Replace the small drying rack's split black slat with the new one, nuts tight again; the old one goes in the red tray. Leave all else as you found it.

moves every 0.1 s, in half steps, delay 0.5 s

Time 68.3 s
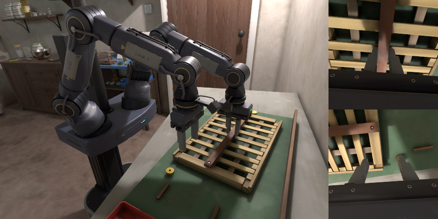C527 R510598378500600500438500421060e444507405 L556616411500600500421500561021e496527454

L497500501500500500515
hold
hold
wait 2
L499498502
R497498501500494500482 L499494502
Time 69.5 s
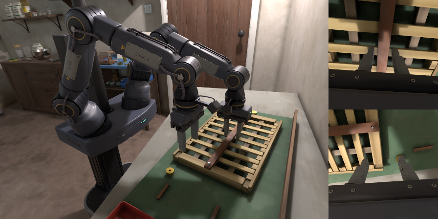C527 R510598378500600500439500420060e444507405 L555617411500600500421500561036e497528454

R479512498498380499500 L576490593500396500500
R480512496498382499500 L580500599500388500500
R480510496500382500500e483504473 L582500600500388500500
R477512497500380500500 L581500601500388500500
R479512498500380500500 L581502601500388500500
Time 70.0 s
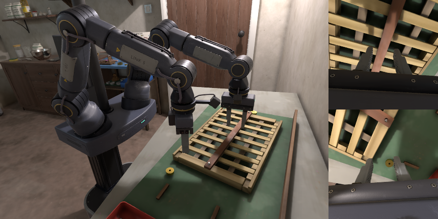C527 R506601377500600500515500401042e439508398 L563609421500600500404500528042e499525458

R479512498500382500500 L574502592500396500500
R480510496500380500500 L569500583501406498500
R477512497500380500500 L550500562501430498500
R477512497498382499500 L528500538500458500500
R477512497500384500500 L513498516500480500500
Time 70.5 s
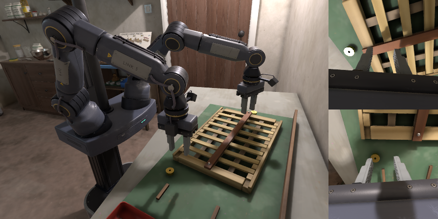C527 R501604376500600500594500466042e433508390 L585609446499600500425499433042e511530464

R480510496500384500500
R482510497500398500500 L497498501
R486508498500420500500
R491504501500452500500
hold
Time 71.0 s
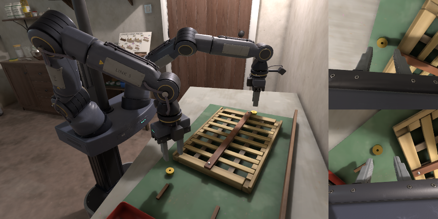C527 R497607375500600500582500558042e429511384 L596610460499600500471500404042e519535469

hold
hold
hold
hold
hold
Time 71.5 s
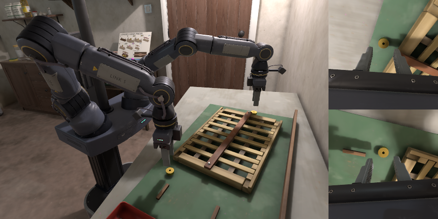C527 R494610374500600500525500597042e425513378 L596610461500600500472500404042e520536469

hold
R497508501500520500496 L496510500500502500496e499510491
R497518501500536500500 L496524500500504500500
R497538501500528500500 L498544499500508500500
R499554502 L500556500500508500500
R499554502 L497552501
R497544501 L499538502499502497500
R497526501 L497520501
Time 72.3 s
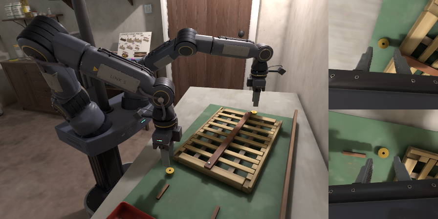C527 R493612374500600500538500593042e426513379 L596612460500600500470500405042e520537468

R499512502500500500475 L497508501500500500475
L497502501
hold
hold
L499500502
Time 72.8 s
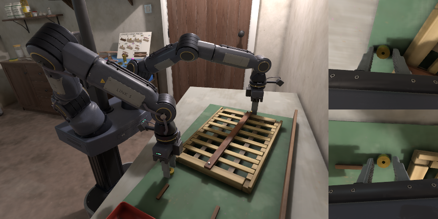C527 R493623374500600500542500591038e430518376 L596623460500600500466500406038e521541467

R499484502 L499492502
R500464500 L499480502
R511434500499498497500 L497456501
R529416499501496498500 L494438498
R566432497500490500500 L481430483500498500500
R604458496499484502500 L466434468500496500500
R617476495499480502500 L455450457500494500500
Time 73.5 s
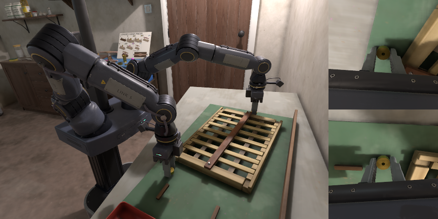C527 R494621374499600500542500591027e429517377 L596622460500600500467500406027e521541467

R606482495500482500500 L456468460500494500500
R578486496499488497500 L466480468500494500500e471494475
R550490499499492497500 L478486480e481504477
R522494500 L488494493
hold
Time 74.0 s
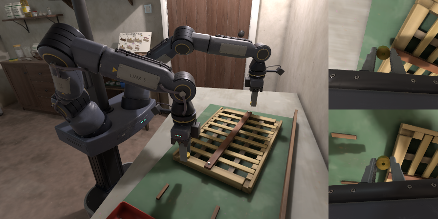C527 R513606373499600500532500595027e440521379 L590607455500600500469500405027e514532466

hold
hold
R498510499 L497510501
R498524499 L497524501
R498536499 L497536501
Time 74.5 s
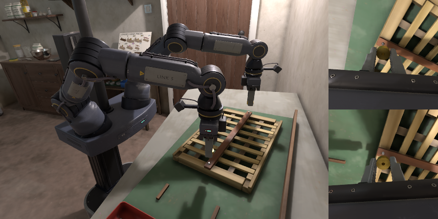C527 R525604373500600500526500597027e449527381 L585604450500600500472500404027e509530462

R497536501 L497536501
R497526501 L497526501
R497516501 L499514502
R498508499 L499506502
R497506501500508500500 L497504501500508500500
R497502501500550500500 L497502501500550500500
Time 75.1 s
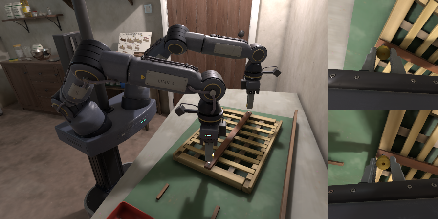C527 R525609373500600500526500597027e450529380 L585609450500600500472500404027e509532461

R497500501500594500500 L497500501500594500500
R497500501500620500500 L497500501500618500500
R497500501500624500500 L497500501500624500500e512494518
R497500501500626500500 L497500501500628500500
R497500501500626500500 L497500501500626500500
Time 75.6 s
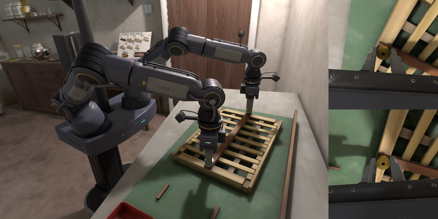C527 R525613373500600500528500596027e451530380 L585613450500600500470500405027e510533460

R497500501500626500500 L497500501500624500500
R497500501500624500500 L498500499500622500500
R497500501500626500500 L498500499500626500500
R497500501500622500500 L498500499500624500500
R497500501500624500500e517494531 L498500499500626500500
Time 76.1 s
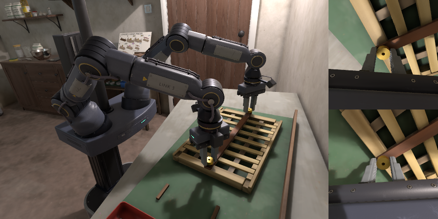C527 R525613373500600500598500518027e453526386 L585613450500600500401500485027e513529467

R497500501500624500500 L498500499500624500500
R497500501500626500500 L497500501499626502500e514500519
R497500501501626498500 L497500501499626502500
R497500501501624498500 L497500501500624500500
R497500501500626500500 L497500501500624500500
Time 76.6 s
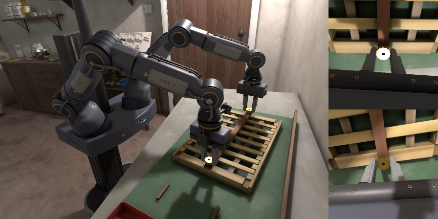C527 R525614373500600500568500426027e455524391 L586613450500600500434500575027e515527472

R497500501502624501500 L497500501500624500500
R497500501502626501500 L497500501500626500500
R497500501500624500500 L497500501500624500500
R497500501501626498500 L497500501500626500500
R497500501501622498500 L497500501500624500500
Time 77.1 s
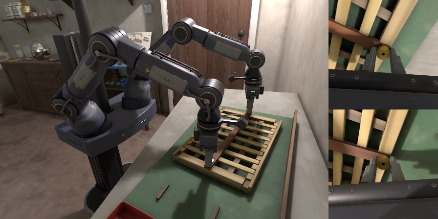C527 R525614373500600500463500407027e458522399 L586613450500600500540500592027e518525479

R497500501500624500500 L497500501500626500500
R497500501500626500500e522514535 L497500501500624500500
R497500501500626500500 L497500501500624500500
R497500501500624500500 L497500501500624500500e511508515
R497500501500624500500 L497500501500626500500
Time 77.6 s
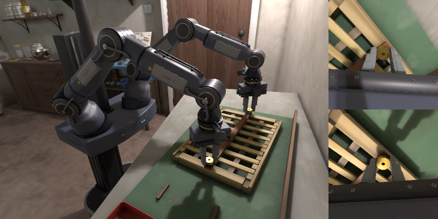C527 R525614373500600500400500493027e462522407 L585613449500600500600500505027e522525486

R497500501500626500500 L497500501500626500500
R497500501500620500500 L497500501500620500500
R497500501500588500500 L497500501500588500500
R497500501500550500500 L497500501500550500500
R497500501500532500500 L497500501500532500500
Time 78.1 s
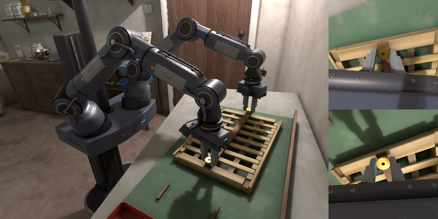C527 R525614373500600500450500586027e466524415 L585614450500600500548500412027e525527492

R497500501500530500500 L497500501500530500500
R497500501500530500500 L497502501500530500500
R497500501500528500500 L496502500500528500500e522524525
R497502501500528500500e517524520 L496502500500528500500e539544551
R496502500500530500500e532546544 L496502498499530502500e548568561
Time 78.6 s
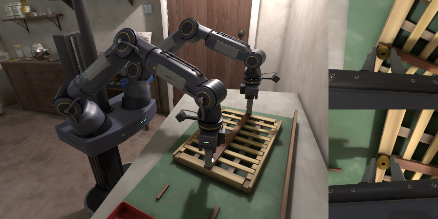C527 R525614373500600500534500594027e469527421 L585614450500600500464500407027e527528496

R497502501500522500510e532548544 L498502499499522502510e537562546
R498502499500510500508 L498500499500510500508
R498502499
L498500499
hold
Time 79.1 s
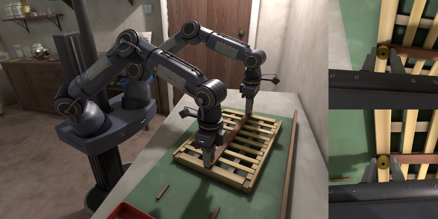C527 R525614373500600500560500580027e473531427 L585614450500600500438500422027e533536506

hold
hold
hold
hold
R498498499500450500500 L498498499498450499500
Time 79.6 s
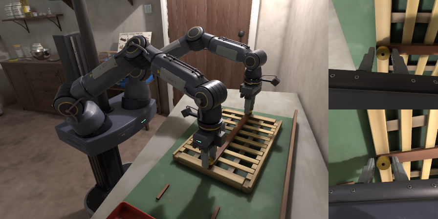C527 R525614373500600500566500575035e475535429 L585614450500600501432500426035e535539508

R497498501500400500500e494490484 L498498499498400499500e497496492
R498498499500376500500 L498498499500376500500
R496498498500376500500 L497498501500376500500
R498498499500374500500 L496498500500374500500
R497498501500374500500 L496498500500374500500
R497498501500378500500e490486478 L498498499500376500500
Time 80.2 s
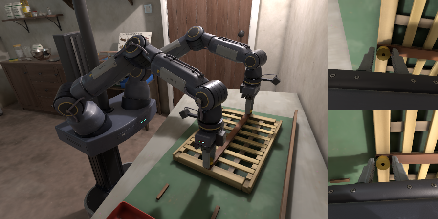C527 R525614373500600500546500589035e474534429 L586614450500600500451500413035e535539508

R498498499501376498500 L498498499500374500500
R496500498500376500500 L498498499500376500500e495494485
R496500498500374500500 L496498500500376500500
R497498501500374500500 L497498501500374500500
R497498501500376500500 L497498501500376500500
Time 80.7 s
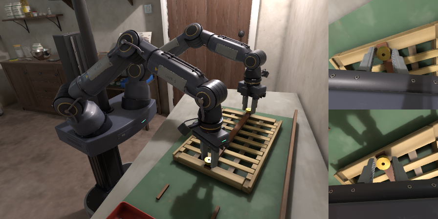C527 R525614373500600500440500580035e471529423 L585614450500600500558500418035e533535505

R497498501500376500500e489496474 L498498499500376500500
R498498499500374500500 L498498499500374500500
R497498501500374500500 L497498501500374500500
R496498498500378500500 L497498501500378500500
R497498501500378500500 L496498498500378500500
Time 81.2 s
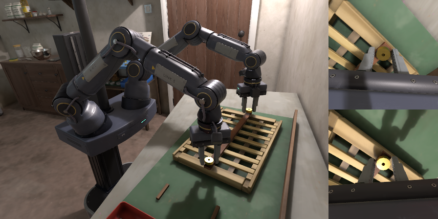C527 R525614373500600500404500471035e466524415 L585614450500600500596500527035e530531501

R498500499500376500500 L498498499500374500500
R498498499500376500500e489502474 L497498501500374500500e494498484
R498498499500376500500 L497498501500376500500
R498498504500374500500 L497498501500376500500
R497500501500376500500 L498498499500378500500
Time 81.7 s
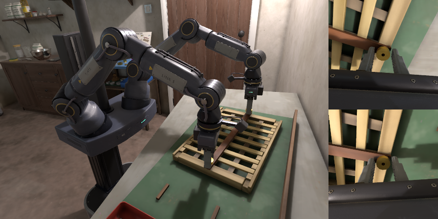C527 R525614373500600500474500403035e463523408 L585614450500600500529500596035e528529496

R496498498500376500500 L498498499500374500500
R498498499498376499500 L498498499500374500500
R497498501501376498500 L497498501501376498500
R497500501500374500500 L497498501501374498500
R498500499500376500500e492510477 L497498501500376500500
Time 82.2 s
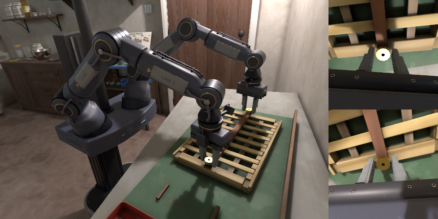C527 R525614373500600500576500435035e459523401 L585614450500600500426500568035e525527491

R499498502500382500479 L497498501500382500479
R497498501500426500500 L499498502500426500500
hold
hold
hold
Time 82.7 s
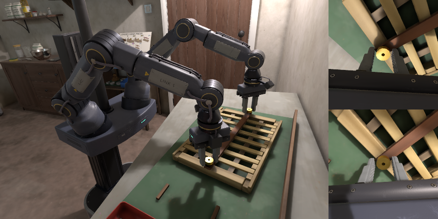C527 R525614373500600500591500540035e456524393 L585614450500600500408500462035e521525485

R499498502
hold
hold
hold
hold
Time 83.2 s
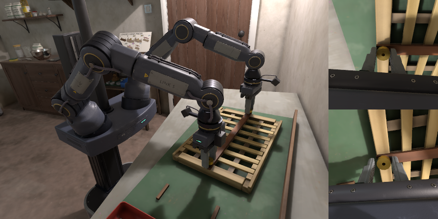C527 R525614373500600500566500575035e455525390 L585614450500600500433500426027e520525482

R497498501500508500500 L497500501500508500500
R497500501500548500500 L497500501500550500500
R497500501500594500500 L497500501500594500500
R497500501500618500500 L497500501500618500500
R497500501500622500500 L497500501500622500500e516506529
R497500501500626500500 L497500501500626500500
